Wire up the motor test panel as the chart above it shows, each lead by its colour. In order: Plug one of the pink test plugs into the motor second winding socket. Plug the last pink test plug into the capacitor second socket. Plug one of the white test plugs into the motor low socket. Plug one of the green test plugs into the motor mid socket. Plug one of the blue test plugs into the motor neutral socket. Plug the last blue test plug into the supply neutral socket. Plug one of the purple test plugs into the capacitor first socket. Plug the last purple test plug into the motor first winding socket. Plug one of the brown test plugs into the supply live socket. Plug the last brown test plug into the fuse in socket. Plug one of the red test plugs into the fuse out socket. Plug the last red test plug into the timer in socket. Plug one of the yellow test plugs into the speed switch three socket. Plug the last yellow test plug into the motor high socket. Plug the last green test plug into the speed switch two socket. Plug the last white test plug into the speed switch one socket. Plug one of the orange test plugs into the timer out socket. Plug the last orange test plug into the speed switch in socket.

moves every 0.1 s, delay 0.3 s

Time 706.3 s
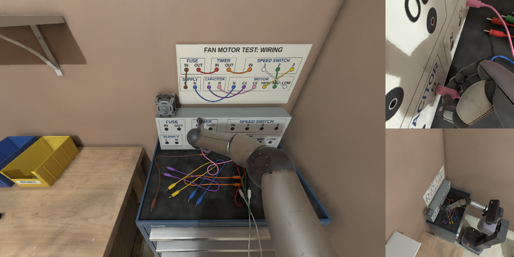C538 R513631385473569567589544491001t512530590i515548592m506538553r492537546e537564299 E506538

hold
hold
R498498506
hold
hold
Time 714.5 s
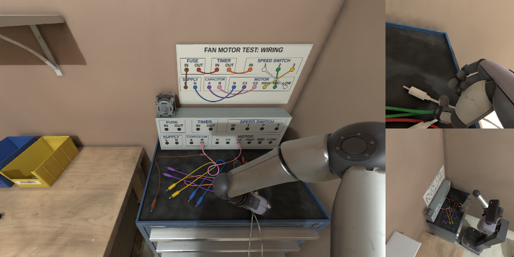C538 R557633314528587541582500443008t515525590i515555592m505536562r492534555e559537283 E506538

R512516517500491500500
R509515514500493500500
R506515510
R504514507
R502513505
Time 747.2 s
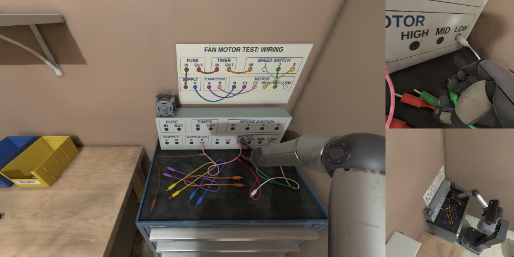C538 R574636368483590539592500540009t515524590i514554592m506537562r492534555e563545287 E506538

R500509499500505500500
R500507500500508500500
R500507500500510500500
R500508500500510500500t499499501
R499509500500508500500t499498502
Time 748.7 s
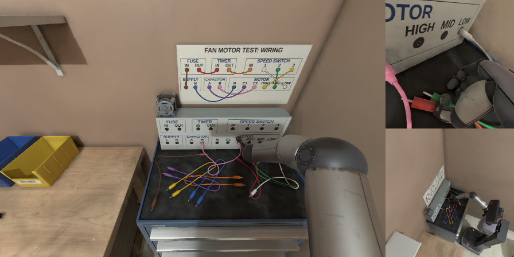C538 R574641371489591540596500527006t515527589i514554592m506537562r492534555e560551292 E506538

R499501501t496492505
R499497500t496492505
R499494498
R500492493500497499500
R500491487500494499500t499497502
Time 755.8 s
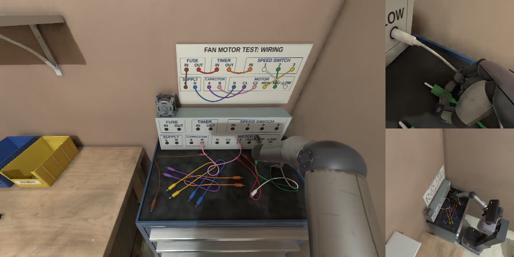C538 R594641364508589545598500482003t514527591i516546592m506538553r491537547e561553292 E506538

Rt500498500i499508500m500499508r500498506
Rt500497500i498508500m500500506r500499506
Ri499504500
hold
Ri500499500
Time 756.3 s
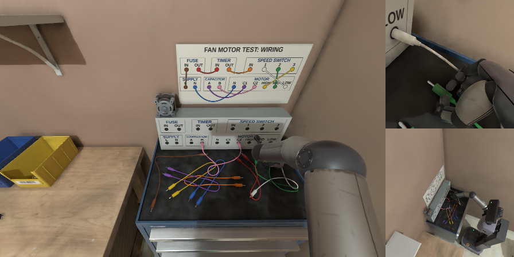C538 R594641364508589545598500482006t514526591i515552592m506537560r492534552e561553292 E506538

R499498499
R499495499
R498492497
R497490492
R496489487
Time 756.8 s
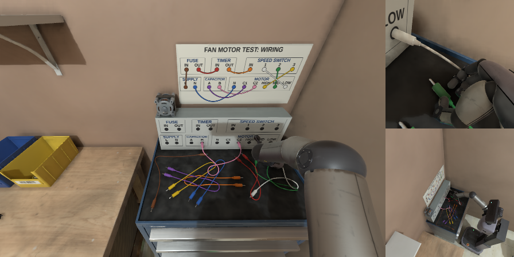C538 R594641364508589545598500482009t514524591i515554592m506537562r492534555e561553292 E506538

R496488484
R495488484
R495488484
R495490487
R497494491
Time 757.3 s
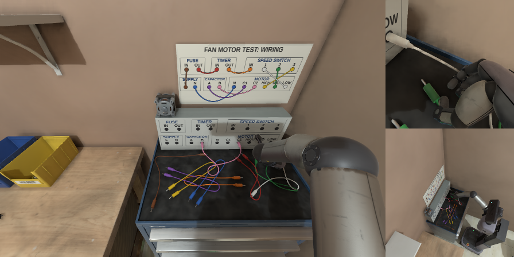C538 R593637360508589545598500483009t514524591i515554592m506537562r492534555e561547289 E506538

hold
hold
hold
R499501504501507500500
R498504509503514499500
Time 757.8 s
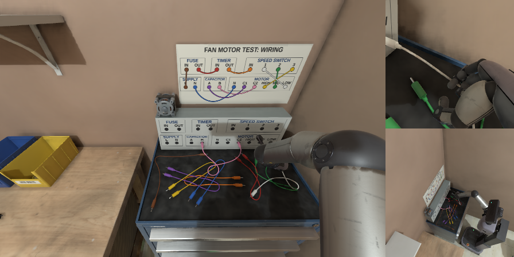C538 R592635356508589545598500483009t514524591i515554592m506537562r492534555e560543287 E506538

R497506514504520499500
R497507515504521498500
R497507515504522498500
R497507514503520499500
R499509512503515499500
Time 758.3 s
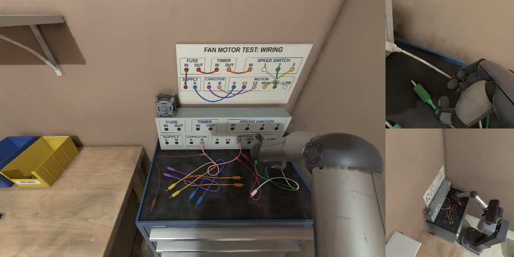C538 R592636359516588545595500467009t514524591i515554592m506537562r492534555e558550291 E506538

R501511509
R502511506
R502509504
R501506502
hold
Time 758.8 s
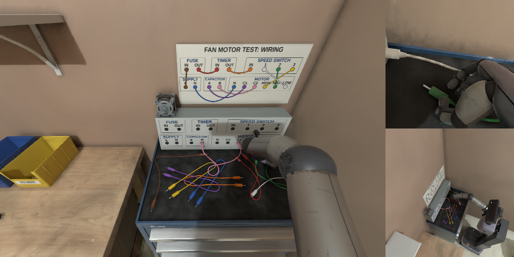C538 R593640364527586544585500447009t514524591i515554592m506537562r492534555e556562296 E506538

hold
hold
Rt500504500i500496500
Rt500505500i500495500
hold
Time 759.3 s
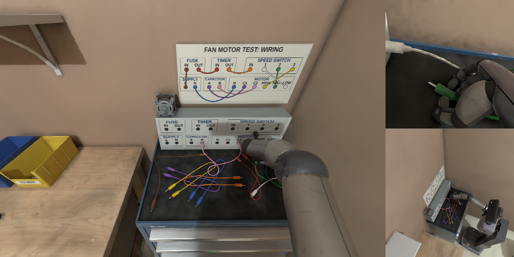C538 R593643365527586544585500447009t514524591i515554592m506537562r492534555e556564296 E506538

Ri501495500
Rt500500499i500497499
Rt501506497i502492496m500500498r500500498
Rt502512493i503487492m500500497
Rt502514493i503487492r500500497
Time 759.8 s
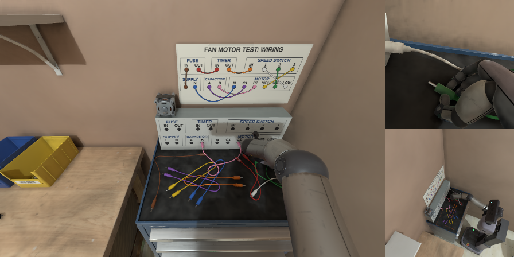C538 R593642365527586544585500447003t514528591i515549592m506537562r492534555e556564296 E506538

R499498499m500500497
R499495499r500500498
R499491500i503487492m500500497r500500498
R499486500r500500498
R499483499
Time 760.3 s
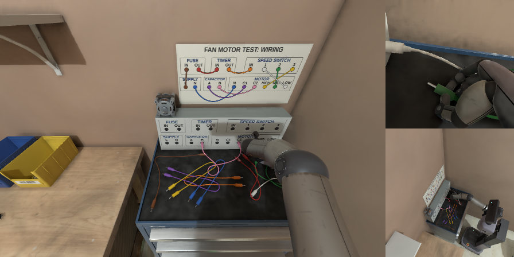C538 R593642365527586544585500447001t515528590i515548591m506537558r492534552e556564296 E506538

R499480499m500500498r500501498
R499479499
R499484499e498489497
Rt502514493m500501498r500501498e497494499
hold
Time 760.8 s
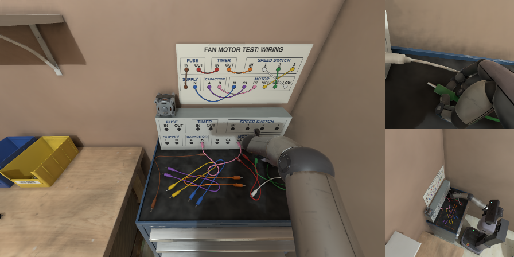C538 R593637366527585544585500447001t515528590i515548591m506537555r492535549e556560295 E506538

R498498499
hold
hold
hold
hold
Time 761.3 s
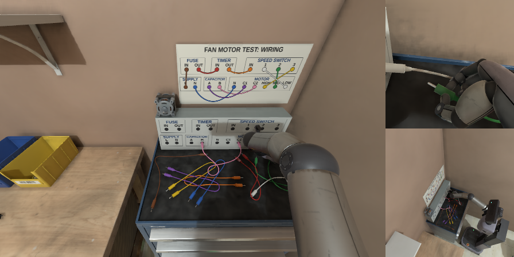C538 R593634366527586544585500447002t515529590i515548592m506538553r492536547e556558295 E506538

R499498498
hold
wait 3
R497489499501496504500
R494481498503492508500
R491482497505488512500
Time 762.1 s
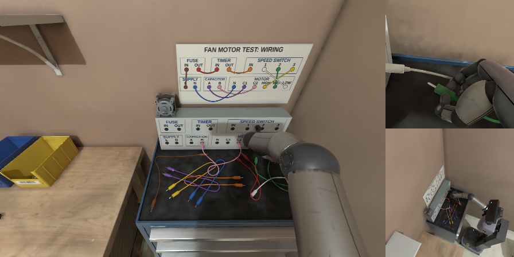C538 R593634365527586544585500447002t515529590i515548592m506538553r492536547e556558295 E506538

R489490496506485515500
R491494497506483517500
R495495498506483517500
R497495497506482517500
R497497498505481516500
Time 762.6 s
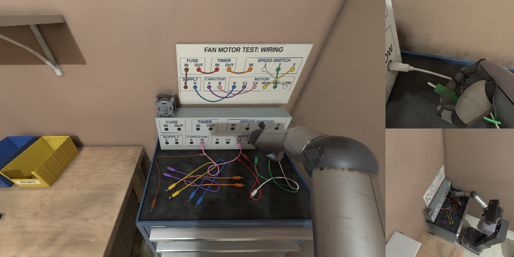C538 R590629365505585552591517462002t515529590i515548592m506538553r492536547e563547288 E506538

R496502502505481516500
R494507508504481514500
R495510518503484512500
R497509524502487509500
R499506520501492506500
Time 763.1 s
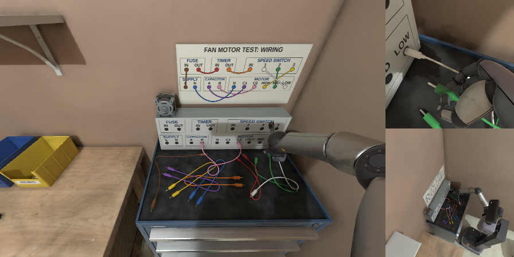C538 R588628366475579555591539486002t515529590i515548592m506538553r492536547e575545281 E506538

hold
hold
hold
hold
hold
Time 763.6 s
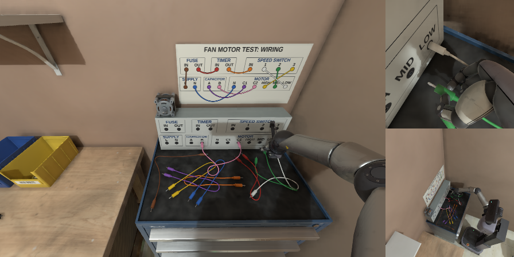C538 R586631372458575552587549500002t515529590i515548592m506538553r492536547e581555281 E506538

R499502508502501500500
R499503516504502500500
R499503519
R498502516503501500500
R499500510
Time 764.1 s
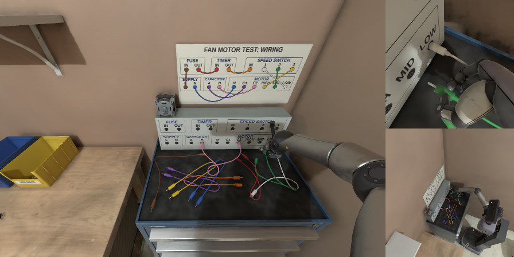C538 R586632374459574553587549500002t515529590i515548592m506538553r492536547e581556281 E506538

R499499506
R499498504
R499498503
hold
R499497501
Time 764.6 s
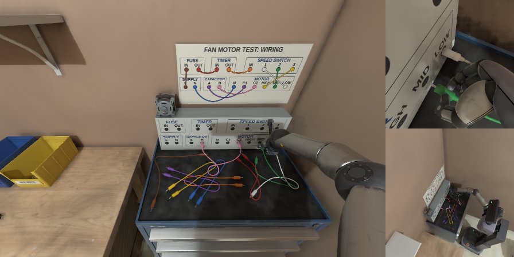C538 R587633379459572556587549501002t515529590i515548592m506538553r492536547e579560285 E506538

R498497501
R498497501
R498498501
hold
hold
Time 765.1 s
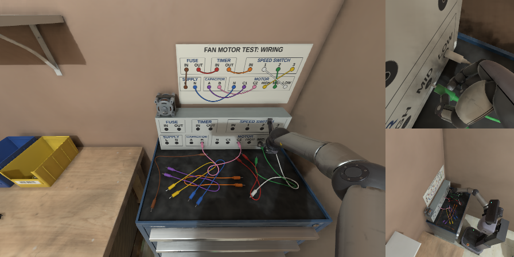C538 R586632381459572556587549501002t515529590i515548592m506538553r492536547e578561286 E506538

hold
R499498501
R500497502501501499500
R500497503503501496500
R499497503504502492500
R498498504505502488500
